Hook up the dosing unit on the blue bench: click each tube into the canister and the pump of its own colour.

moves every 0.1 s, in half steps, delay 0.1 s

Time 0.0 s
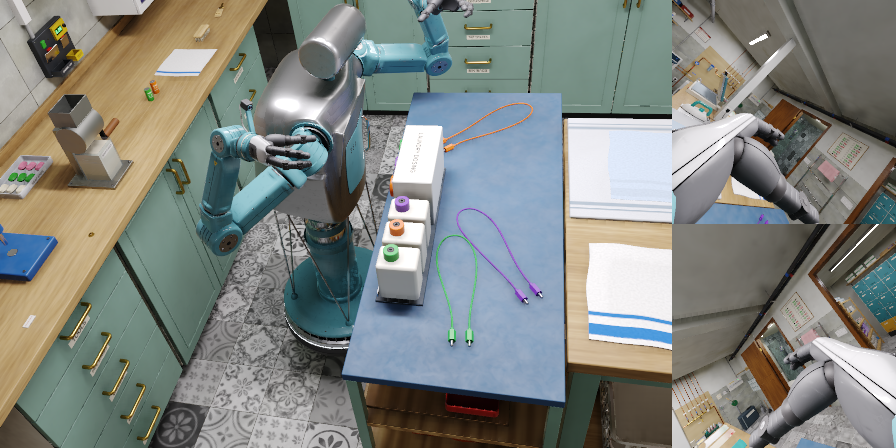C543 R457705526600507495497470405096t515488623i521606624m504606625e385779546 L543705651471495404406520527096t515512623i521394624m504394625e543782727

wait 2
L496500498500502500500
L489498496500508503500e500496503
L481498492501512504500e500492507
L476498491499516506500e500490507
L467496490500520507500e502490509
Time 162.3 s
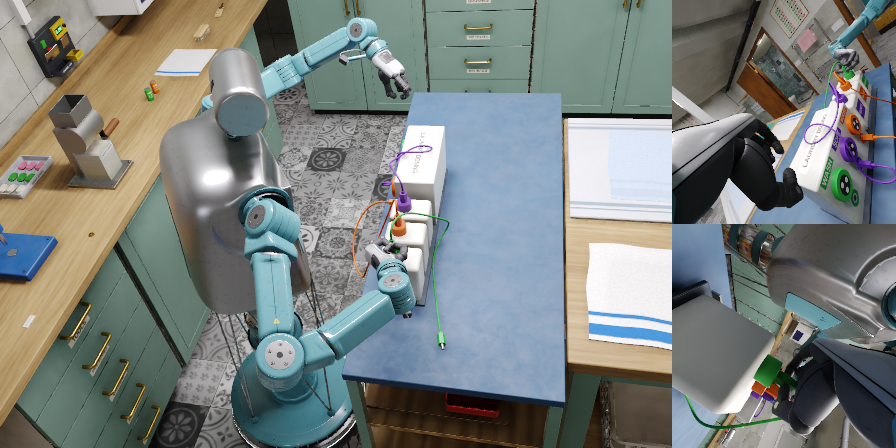C543 R497777520551527582415500553001t516538603i519562607m506545562e437757429 L510756635520594473445534576014t517473607i517432607m506456574e426750678

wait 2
R500498500t502510495i501489494
R500500500t499500500i500499500
Rt500499500i500501500
R500500497t500499500
R497498492500500500500t500498501i500501499
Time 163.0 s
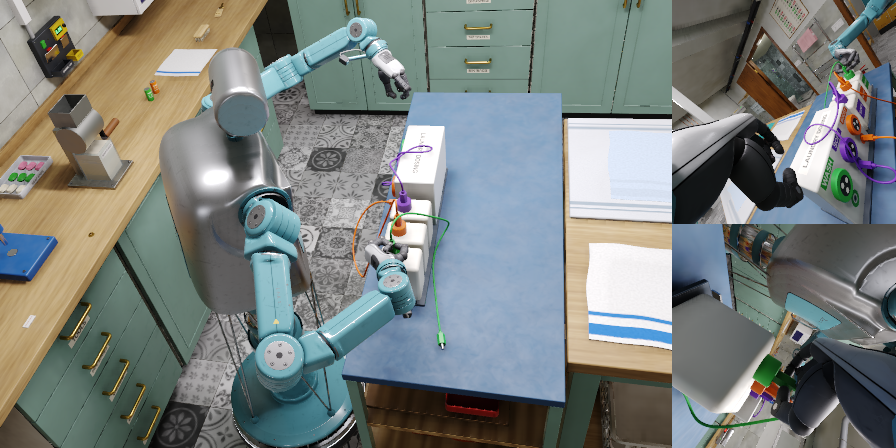C543 R497776520551527582415500553004t516536604i519564608m506545562e436757429 L510756635520594473445534576014t517473607i517432607m506456574e426749678

R493496488t500498500i500502499
R487494480t500496501i500503499
R483490470498500501500e464516505
R481480464492498503500t500496501i500501500m500499502e464518505
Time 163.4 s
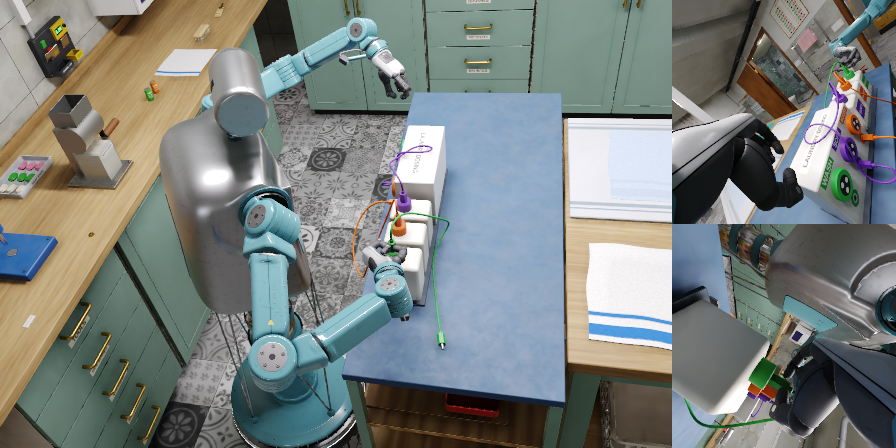C543 R495775517551527582415500553008t516533605i519567607m506545562e433757430 L510756635520594473445534576014t517473607i517432607m506456574e426749678

R483470460485498506500t500496501i499500501m500499506e481500502
R494462459476496511500t501496501m500500507
R510462460467494513500m500501507
R527478462465492514500m500500506
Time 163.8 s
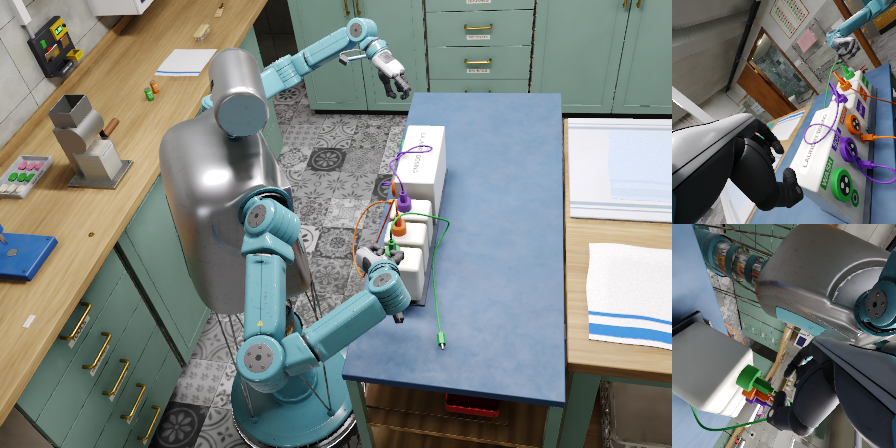C543 R493769508547540578414503551013t516528606i518568608m506544568e429757430 L510756635520594472445534576014t517473607i517432607m506456574e426750678

R538500464465494514500
R541516464464494515500m500499503
R539524465462494513500
R539528468462494513500m500500501
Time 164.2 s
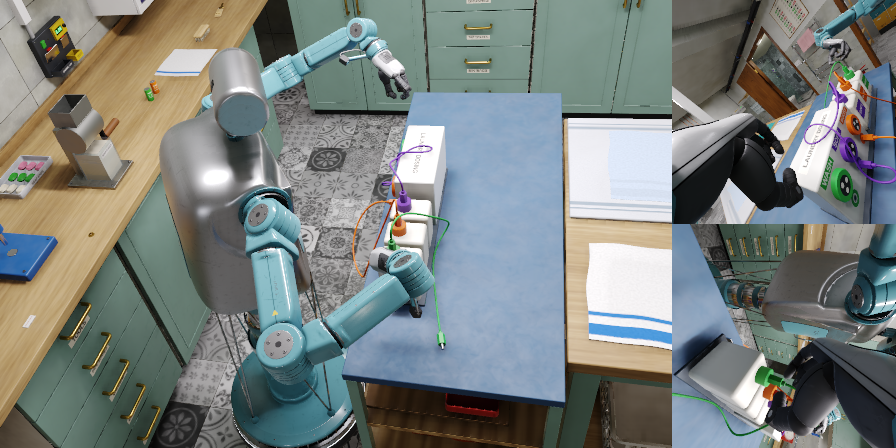C543 R500770499538564567411506545013t517527606i518567608m506543574e442748428 L510756635520594473445534576014t517473607i517432607m506456574e426750678

R537530469462494513500
R535532471462494513500
R535534471464494512500
R535534473464494512500
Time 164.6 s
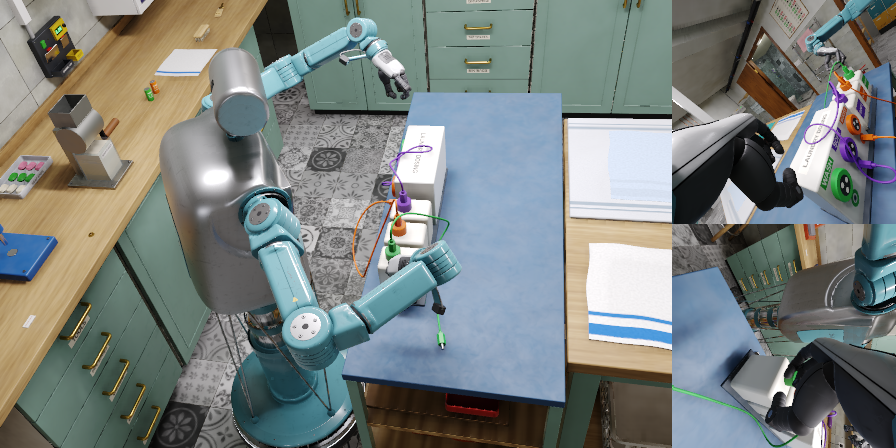C543 R507778492528583548408508539013t517527606i518567608m506543574e455740430 L510756635520594473445534576014t517473607i517432607m506456574e426750678

R535536473462496513500
R533540475462496513500
R530544477462494513500
R526548481462494513500
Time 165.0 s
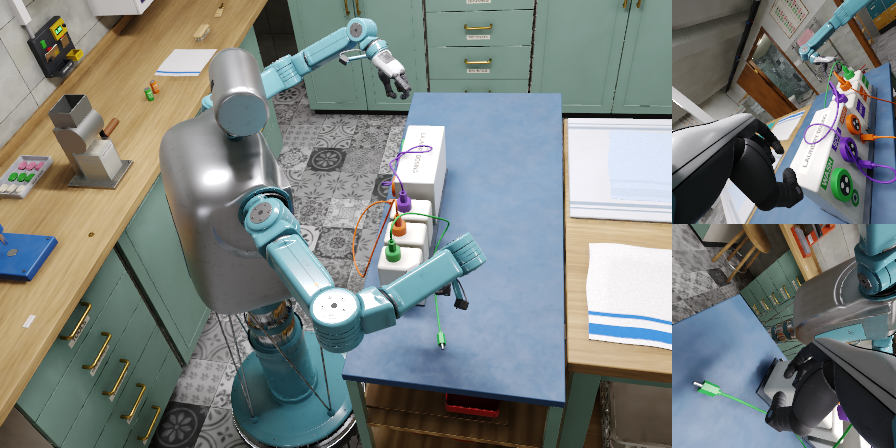C543 R514786486517595525406508533013t517527606i518567608m506543574e468735435 L510756635520594473445534576014t517473607i517432607m506456574e426749678

R522550486462494513500
R517554490464494515500
R514556495464494512500
R510560497464494512500
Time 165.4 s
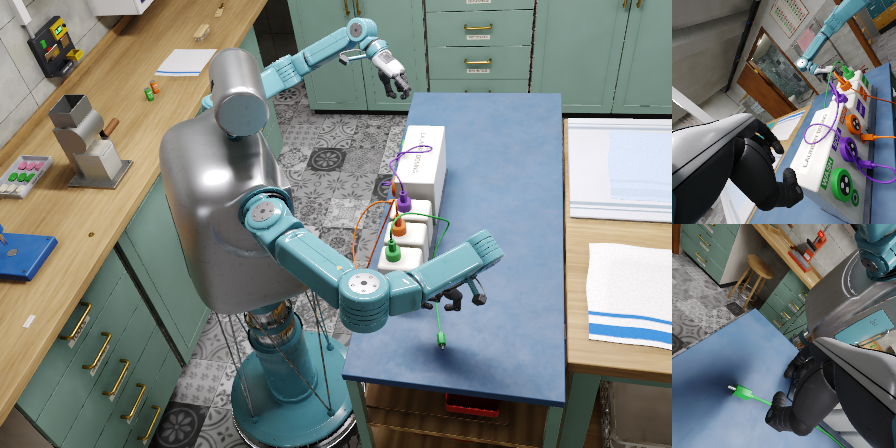C543 R518797481505600499404505526013t517527606i518567608m506543574e480733443 L510756635520594473445534576014t517473607i517432607m506456574e426749678

R508558501464494512500e556502558
R505552504462494513500
R504540505464494512500
R501528504473496511500
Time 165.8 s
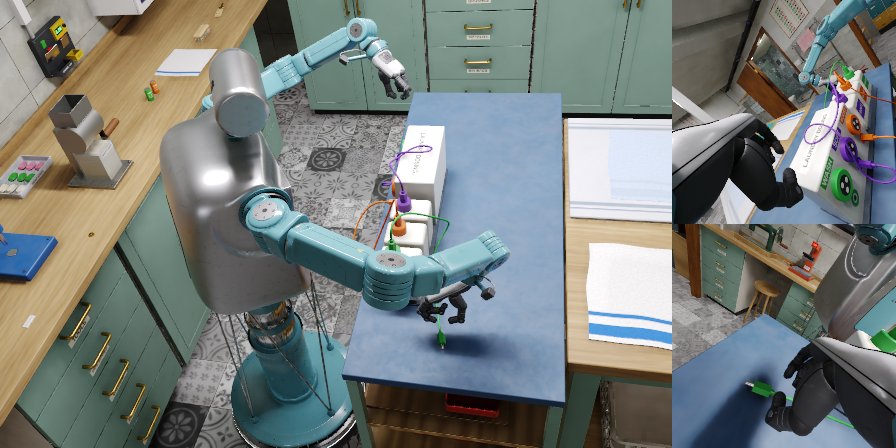C543 R519809481496596472402502521013t517527606i518567608m506543574e492734455 L510756635520594473445534576014t517473607i517432607m506456574e426750678

R500518503482498506500
R501508502491498502500
hold
hold
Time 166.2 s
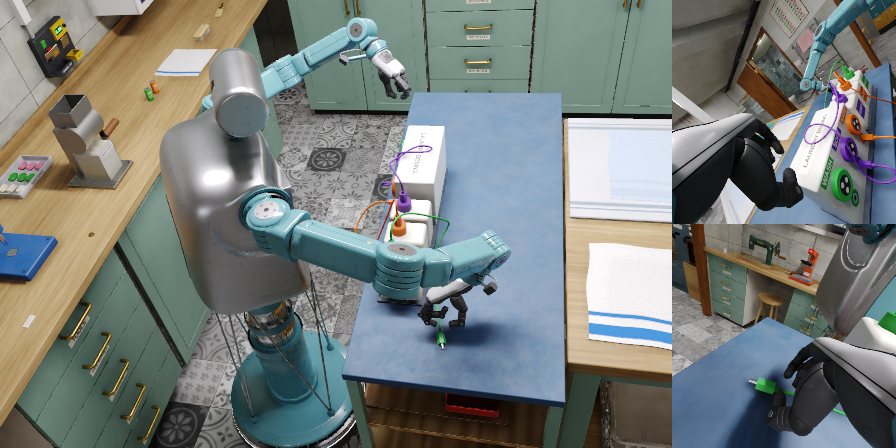C543 R519812481493592461402500519013t517527606i518567608m506543574e497736463 L510756635520594473445534576014t517473607i517432607m506456574e426750678

hold
R494508492500490500500
R491516484500480500500
R488520481501476502500
R488518481501476502500
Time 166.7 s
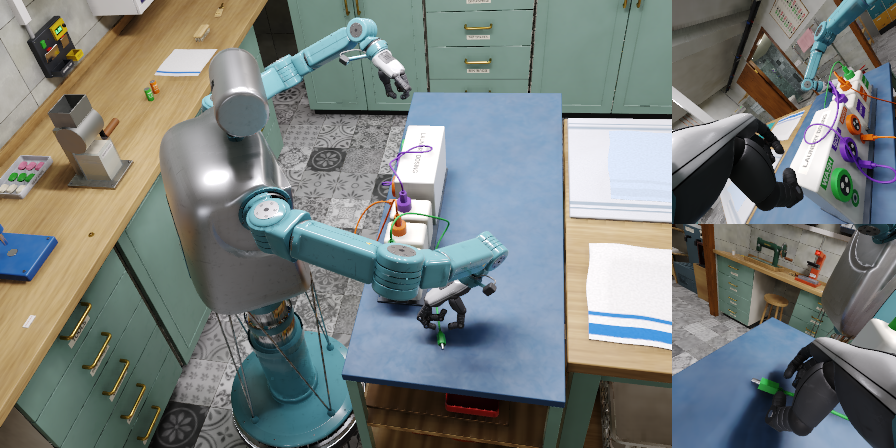C543 R518814479496592461401501511013t517527606i518567608m506543574e497737462 L510756635520594473445534576014t517473607i517432607m506456574e426750678

R492520489
R496522495500494500500
R500518500
R501512502
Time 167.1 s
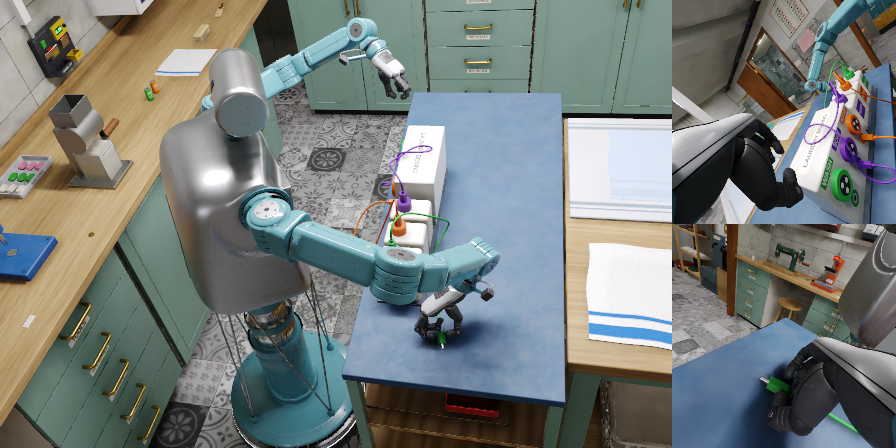C543 R516818477500592461400500500013t517527606i518567608m506543574e496738461 L510756635520594473445534576014t517473607i517432607m506456574e426750678

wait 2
Rt500499500
hold
Rt501502500i500497500
Rt500505500i500495500
hold
